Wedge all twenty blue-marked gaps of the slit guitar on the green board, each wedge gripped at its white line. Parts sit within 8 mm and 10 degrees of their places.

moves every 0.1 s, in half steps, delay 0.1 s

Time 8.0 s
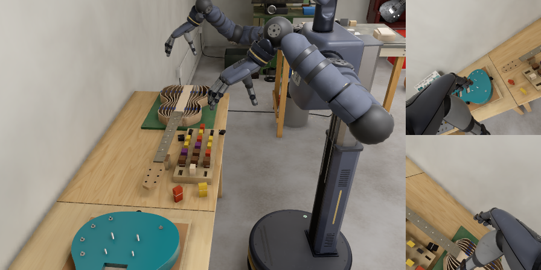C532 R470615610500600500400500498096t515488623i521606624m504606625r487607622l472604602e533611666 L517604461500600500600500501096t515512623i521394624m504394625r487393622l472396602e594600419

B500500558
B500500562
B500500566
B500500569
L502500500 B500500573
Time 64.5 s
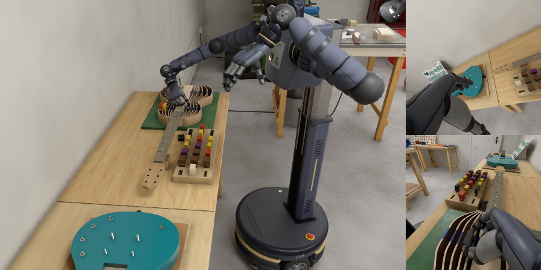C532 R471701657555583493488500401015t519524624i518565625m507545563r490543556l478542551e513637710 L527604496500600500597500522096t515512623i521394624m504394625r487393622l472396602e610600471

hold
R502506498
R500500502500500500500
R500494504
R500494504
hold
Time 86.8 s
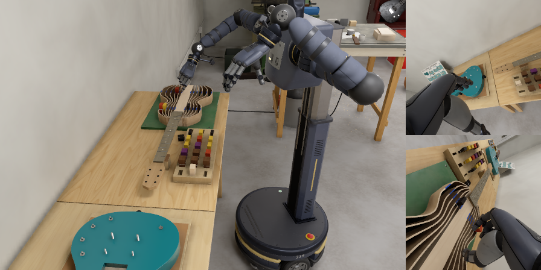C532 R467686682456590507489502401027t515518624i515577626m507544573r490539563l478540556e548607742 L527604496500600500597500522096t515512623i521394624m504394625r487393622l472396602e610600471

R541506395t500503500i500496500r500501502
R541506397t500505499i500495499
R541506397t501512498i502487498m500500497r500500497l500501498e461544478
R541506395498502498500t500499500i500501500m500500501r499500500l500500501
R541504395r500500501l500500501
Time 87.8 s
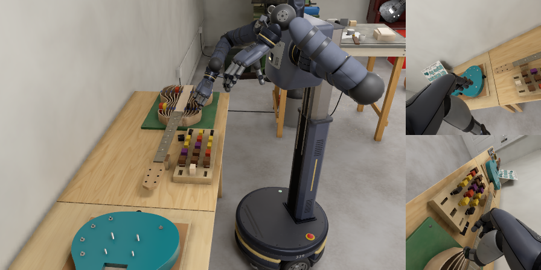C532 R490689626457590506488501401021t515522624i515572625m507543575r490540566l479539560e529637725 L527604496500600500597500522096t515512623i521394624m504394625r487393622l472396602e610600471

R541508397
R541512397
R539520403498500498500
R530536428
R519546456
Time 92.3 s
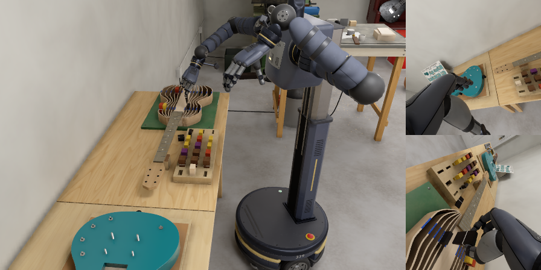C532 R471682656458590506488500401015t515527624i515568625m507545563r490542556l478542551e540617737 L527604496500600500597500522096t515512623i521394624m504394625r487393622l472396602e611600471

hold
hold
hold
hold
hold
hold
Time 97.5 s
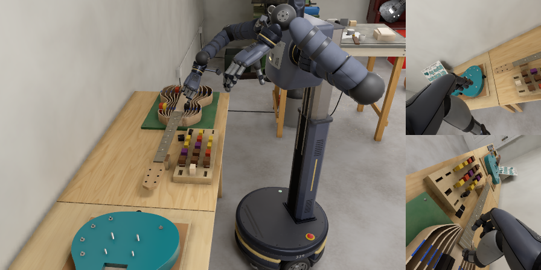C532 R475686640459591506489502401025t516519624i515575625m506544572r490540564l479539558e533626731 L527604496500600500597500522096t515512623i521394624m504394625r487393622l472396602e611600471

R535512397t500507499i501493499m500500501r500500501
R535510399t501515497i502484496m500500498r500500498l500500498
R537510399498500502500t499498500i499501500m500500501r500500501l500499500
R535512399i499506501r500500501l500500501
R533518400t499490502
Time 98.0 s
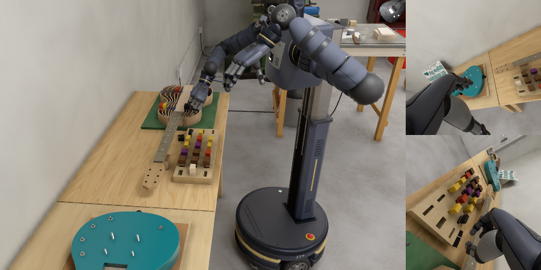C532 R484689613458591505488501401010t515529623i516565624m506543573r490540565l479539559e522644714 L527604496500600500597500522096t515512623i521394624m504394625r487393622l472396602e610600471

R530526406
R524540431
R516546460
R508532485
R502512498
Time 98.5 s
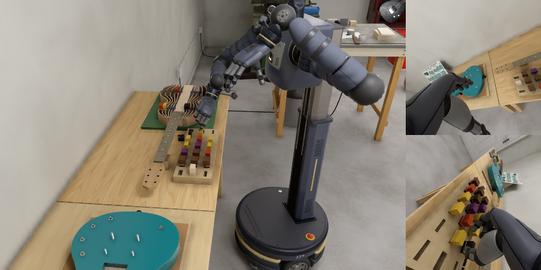C532 R490697595458591506488501401020t515522624i515572625m506543574r490540566l479539560e519658695 L527604496500600500597500522096t515512623i521394624m504394625r487393622l472396602e610600471

hold
hold
R500514500
R500530500
R500536500
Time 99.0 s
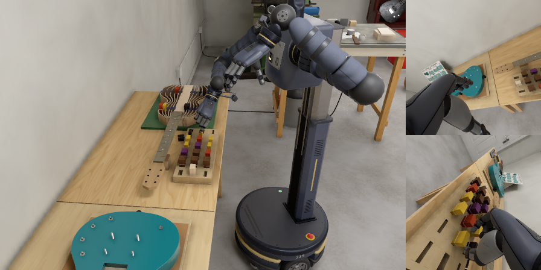C532 R490701594458591506488501401020t515522624i515572625m506543574r490540566l479539560e520659695 L527604496500600500597500522096t515512623i521394624m504394625r487393622l472396602e610600471

R500530500
R500518500
hold
hold
Rt500505500i499497500
Rt500506500i500490500
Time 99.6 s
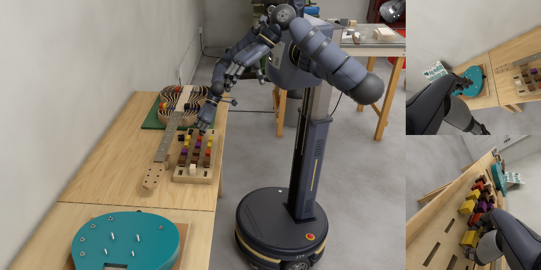C532 R490706594458591505488500401020t515522624i515572625m506543574r490540566l479539560e522661695 L527604496500600500597500522096t515512623i521394624m504394625r487393622l472396602e610600471

hold
Rt500501500i500499500
Rt501509498i501496498m500501499r500500499l500500499
Rt502515496i502490496m500500497r500500497l500500497
Rt502517496i502486496l501500497
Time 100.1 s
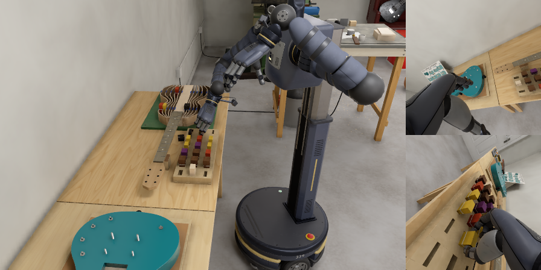C532 R490706594458591505488500401016t515525625i515569626m506543574r490540566l479539560e522661695 L527604496500600500597500522096t515512623i521394624m504394625r487393622l472396602e610600471

Rm500500497r500500497
R500496500t501515496i501485496m500500497r500500497l501501498
R500470500m500500497l501500498e488486503
R500438502m500500497r500500497l500500498e478476504
R498414504m500500497r500500497l500500498e472470505
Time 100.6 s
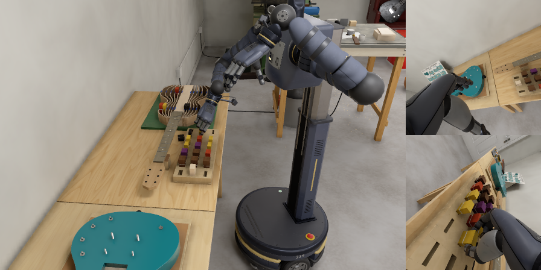C532 R490704594458591505488500401014t515527624i515569625m506543569r490540562l479540556e521660695 L527604496500600500597500522096t515512623i521394624m504394625r487393622l472396602e610600471

R497406512500502500500e471466509
R491420541m500500497r500501497l500501498
R484446574
R480470595
R479486601m500501498r500501498l500501498
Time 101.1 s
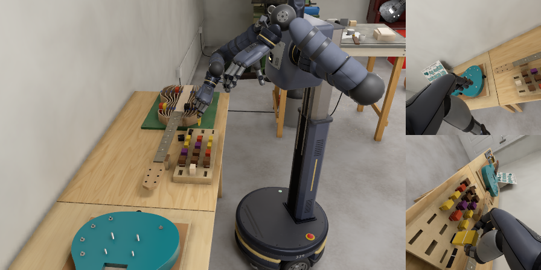C532 R489684600458591506487500401014t515527624i515569625m506543566r490541558l479540553e517649703 L527605496500600500597500522096t515512623i521394624m504394625r487393622l472396602e611600471

R479496603
R477498603
R477498601i503484496m500501499r499502499
R477498601
R477498603
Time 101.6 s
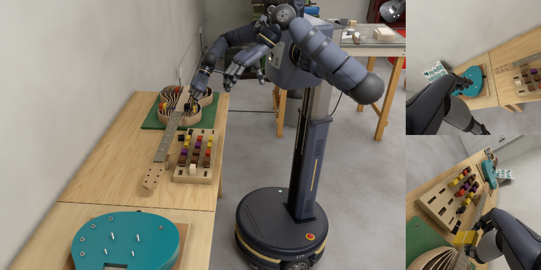C532 R482681630458591505487500401014t515527624i515569625m506545563r490542556l478542551e529632727 L527604496500600500597500522096t515512623i521394624m504394625r487393622l472396602e611600471

R479500601
R483512582
R486522558
R493518531
R497506510
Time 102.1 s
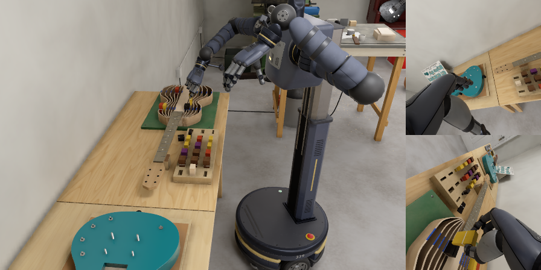C532 R478683652458591505487500401015t515527624i516568625m506545563r490543555l478542551e541617738 L527604496500600500597500522096t515512623i521394624m504394625r487393622l472396602e611600471

hold
hold
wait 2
R502500498
hold
hold
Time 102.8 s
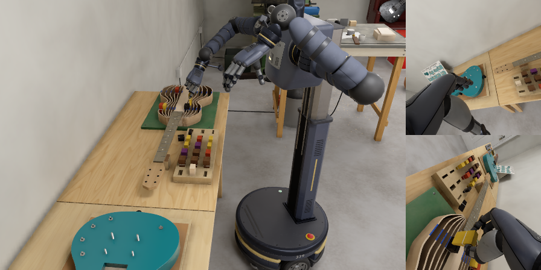C532 R477684654458591505487500401015t515527624i516568625m506545563r490543555l478542551e541617738 L527604496500600500597500522096t515512623i521394624m504394625r487393622l472396602e610600471

hold
R500522502498498502500t501519494i502481494
R498544504498498504500t501520494i502480494
R498552504t502521494i503479494
R500550502
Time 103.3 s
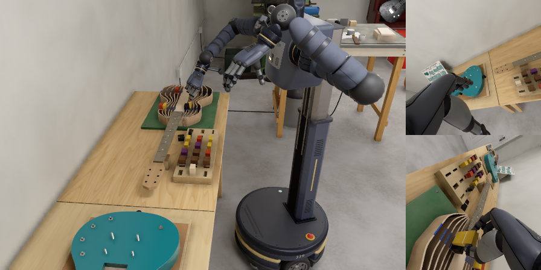C532 R477689654457590505488499401014t515527624i515568625m506545563r490543555l478542551e541618738 L527604496500600500597500522096t515512623i521394624m504394625r487393622l472396602e610600471

R500544502
R502536504
R501532506
R501530508
R500518504
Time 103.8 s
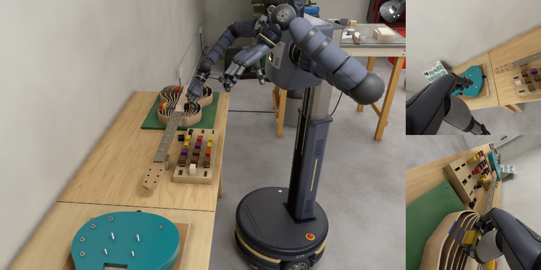C532 R477701656456590505488499401014t515527624i516568625m506545563r490543555l478542551e541623736 L527604496500600500597500522096t515512623i521394624m504394625r487393622l472396602e610600471

hold
R500506502500500500500
hold
hold
R500500500
R500494498
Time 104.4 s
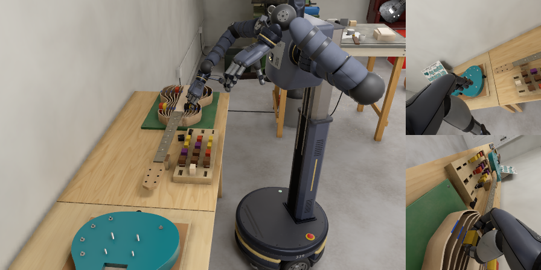C532 R477701656456589504488499401014t515527624i515568625m506545563r490543555l478542551e541623736 L527604496500600500597500522096t515512623i521394624m504394625r487393622l472396602e611600471

R500492498
hold
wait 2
R500498500t500511497i501489497
R500494500t500501500i500501500
R502466500t500499500i500502500
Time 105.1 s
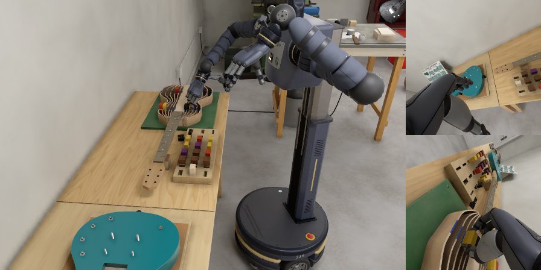C532 R477701656456590504488499401015t516527624i516568625m506545563r490543555l478542551e541623736 L527604496500600500597500522096t515512623i521394624m504394625r487393622l472396602e610600471

R501434494t500497500i500503500
R501428470t500497500i500503500
R499440440m500499505r500499502l500499501
R500468411t499498500i499500500m500499506r500498506l501498505e452546465
R498496394500500498500m500500506r500498504l500499504
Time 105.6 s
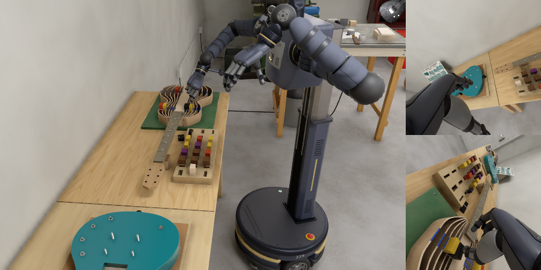C532 R477687649456590504488499401021t516523625i516572625m506545563r490543556l478542551e539622736 L527604496500600500597500522096t515512623i521394624m504394625r487393622l472396602e610600471

R499510387m500500506r500498507l500499503
R499512387502500498500m500500502l501498503
R501512387m500500502r500499505l501498503
R501514387m500500502
R501518387l500500502
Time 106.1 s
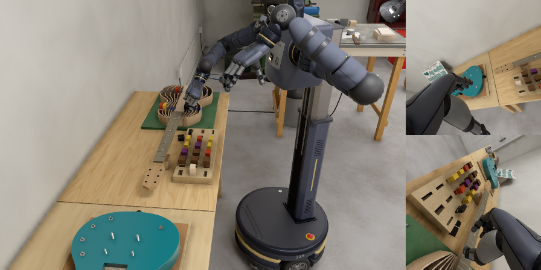C532 R477688623457590505488500401021t515522625i515572625m506544571r490540564l478539556e523641717 L527604496500600500597500522096t515512623i521394624m504394625r487393622l472396602e610600471

R500526393500500500500m500500502
R499540422m500500502
R501548454l501501501
R502534482
R502512496498500500500
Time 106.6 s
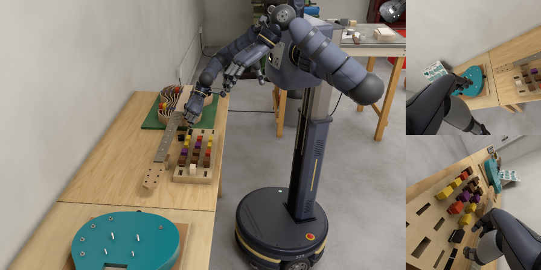C532 R477697596458590506488501401021t515522625i515572625m506544574r490540566l478538559e516655696 L527605496500600500597500522096t515512623i521394624m504394625r487393622l472396602e610600471

hold
hold
hold
hold
hold
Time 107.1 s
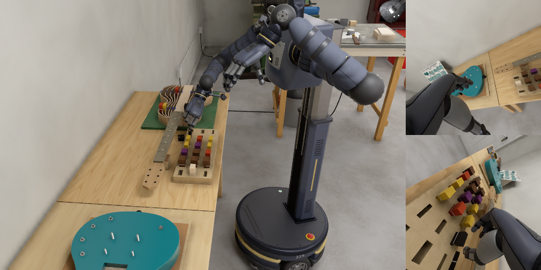C532 R477699596458591505488500401021t515522625i515572625m506544574r490540566l479539560e517656695 L527604496500600500597500522096t515512623i521394624m504394625r487393622l472396602e610600471

R500500502
hold
hold
hold
R500516500502502500500
R500532500502504500500
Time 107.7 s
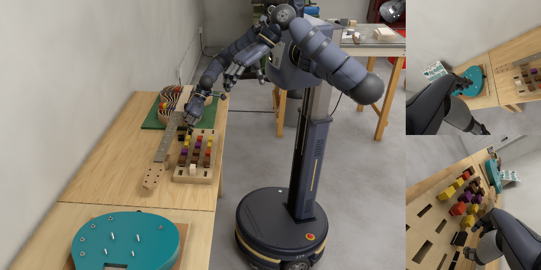C532 R477699596458591505488500401021t515522625i515572625m506544574r490540566l479539560e517656695 L527604496500600500597500522096t515512623i521394624m504394625r487393622l472396602e610600471

R500536500
R500530500
R500518500
hold
hold
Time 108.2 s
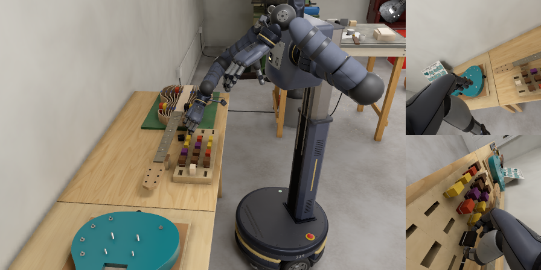C532 R477706596458591506486501401021t515522625i515572625m506544574r490540566l479539560e519659694 L527604496500600500597500522096t515512623i521394624m504394625r487393622l472396602e610600471

Rt500505500i500495500
R500500500t500506500i500490500
Ri500495500
Rt500503499
Rt501510497i502492497m500500498r500501498l500500499
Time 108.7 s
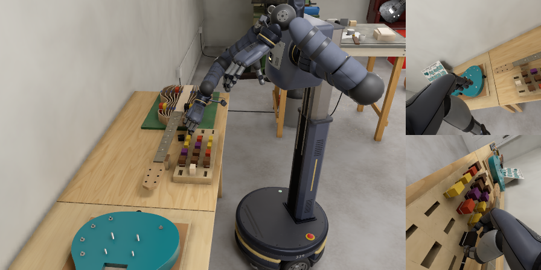C532 R477706596458590506486501401016t515524625i515568626m506544574r490540566l479539560e519659694 L527604496500600500597500522096t515512623i521394624m504394625r487393622l472396602e610600471

Rt501515496i502486496m500500497r500500497l500500497
Rt501516496i502484495
Rt501516496m500500497r500500497l501500497
R500496500m500500497r500500497l501501497
R500470500m500500497
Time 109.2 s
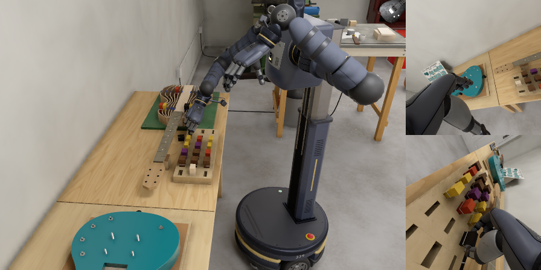C532 R477706596458591506486501401015t515526624i515567625m506544570r490540562l479539556e519659694 L527604496500600500597500522096t515512623i521394624m504394625r487393622l472396602e610600471

R500440500m500500497r500500497l500500498
R498414502m500500497l500500498
R495406513
R484420538m500500497r500501498l500501498
R473444567e497446561
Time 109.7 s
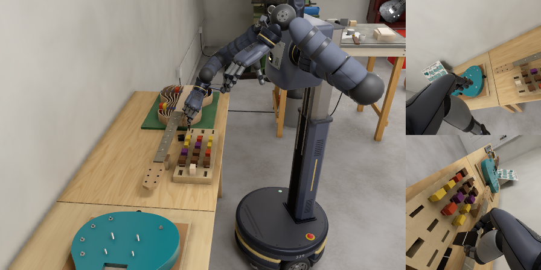C532 R477690597458590506486500401015t515526624i515567625m507544566r490540559l479540553e515653696 L527604496500600500597500522096t515512623i521394624m504394625r487393622l472396602e610600471

R464468589
R462486595m500501498r500501499l500501499
R461496597
R461498597500498500500
R460498595r500501499
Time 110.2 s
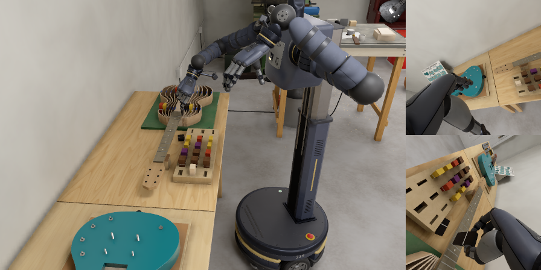C532 R467682621458590506487500401015t515526624i515567625m507545563r490541557l478541551e518640714 L527604496500600500597500522096t515512623i521394624m504394625r487393622l472396602e610600471

R460498595
R461498597
R461498597
R461498597500500498500
R462502593
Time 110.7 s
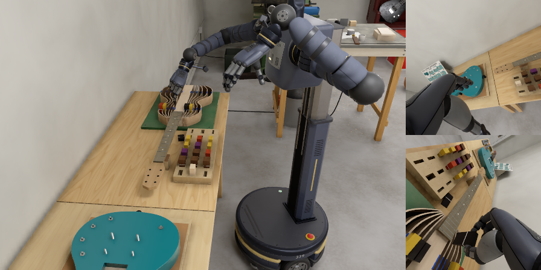C532 R456681647458590506488500401015t515526624i515567625m507545563r490542556l478541551e527629727 L527604496500600500597500522096t515512623i521394624m504394625r487393622l472396602e610600471

R470512576
R480522555
R489516529
R495504509500500502500
hold
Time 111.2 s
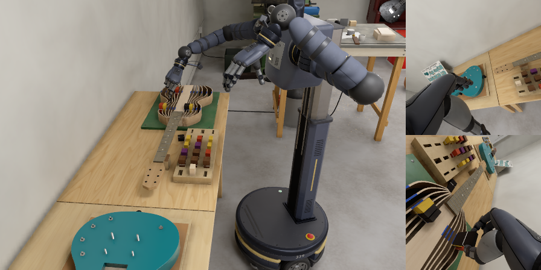C532 R450684662458591505488500401015t515526624i515567625m507545563r490542556l478541551e532625731 L527604496500600500597500522096t515512623i521394624m504394625r487393622l472396602e610600471

hold
hold
hold
R502522498502500498500
R502544496504500496500
R502556496
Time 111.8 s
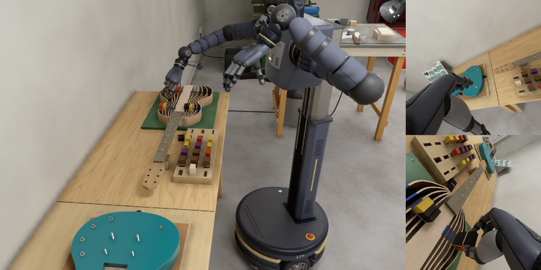C532 R450685662458591506488501401015t515526624i515567625m507545563r490542556l478541551e531626731 L527604496500600500597500522096t515512623i521394624m504394625r487393622l472396602e610600471

R500552498
R502532500
hold
hold
hold
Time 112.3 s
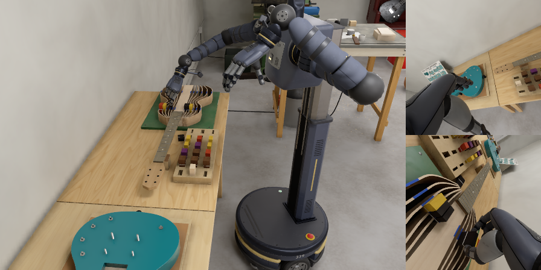C532 R450696661460591507488502401015t515526624i515567625m507545563r490542556l478541551e531630729 L527604496500600500597500522096t515512623i521394624m504394625r487393622l472396602e610600471

R498500500t501520494i503481494r499501500
R498504500t503530489i505472489m500500501
R500514500t503532488i505470488
R502526498i506469487
R499530488m500500499
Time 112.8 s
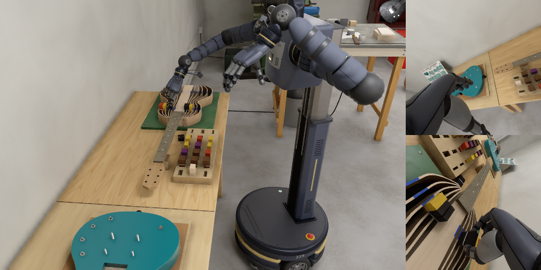C532 R450696661459591507488502401014t515527624i515567625m507545563r490543556l478541551e530631729 L527604496500600500597500522096t515512623i521394624m504394625r487393622l472396602e610600471

R500530482t505530488i501468486m500500499
R498516486
Rt505532488i506470488
R502506496
hold
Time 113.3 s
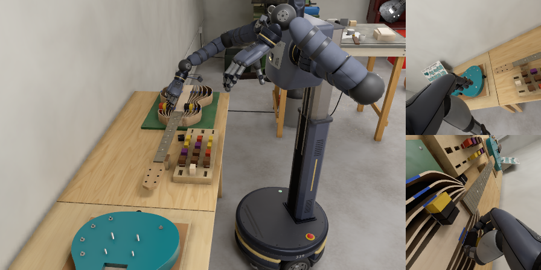C532 R450701659459591507487502401015t515525624i516565625m507545563r489543556l478541551e529634727 L527604496500600500597500522096t515512623i521394624m504394625r487393622l472396602e610600471

hold
R500500500
R500494502e498488504
R500494502
hold
hold
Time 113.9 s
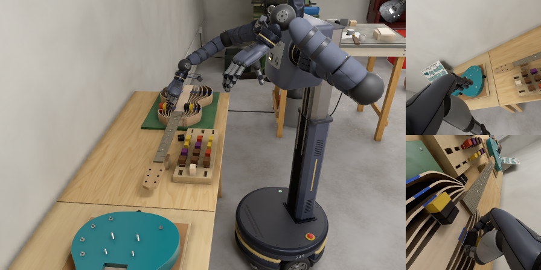C532 R450701659460591507488502401015t515525624i515566625m507545562r489543556l478541551e529632727 L527604496500600500597500522096t515512623i521394624m504394625r487393622l472396602e611600471

hold
R500496500
R500496500
hold
hold
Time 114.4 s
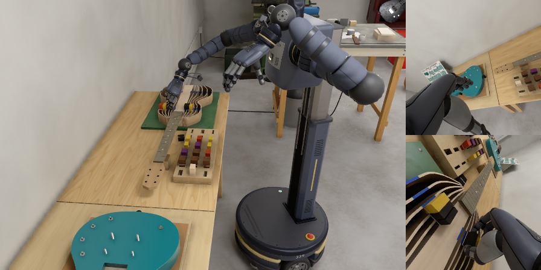C532 R450700659460591507488502401015t515526624i515566625m507545562r489543556l478541551e529632727 L527604496500600500597500522096t515512623i521394624m504394625r487393622l472396602e610600471

R503490508
R504482514
R501478512
R500482504
R500502500
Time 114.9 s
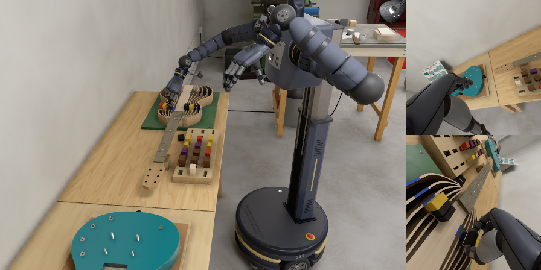C532 R450697661459591507487502401015t515526624i515566625m507545562r489543556l478541551e530630729 L527604496500600500597500522096t515512623i521394624m504394625r487393622l472396602e610600471

R500524498
R499534488
R498528482
R498516486
hold
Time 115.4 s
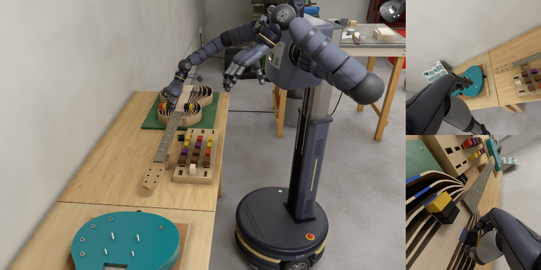C532 R450701659459591507487502401015t515525624i515565625m507545562r489543556l478541551e529633727 L527604496500600500597500522096t515512623i521394624m504394625r487393622l472396602e610600471

hold
hold
R502500498
R502494502
R500494502
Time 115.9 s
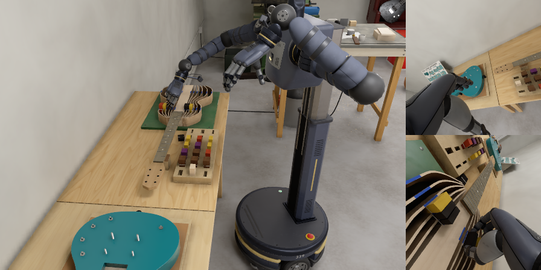C532 R450701659459591507487502401015t515525624i515566625m507545562r489543556l478541551e529633727 L527604496500600500597500522096t515512623i521394624m504394625r487393622l472396602e610600471

hold
hold
R500498500t502526491i504478492
R500502500t500509498i501492498
Rt500499500i500501500
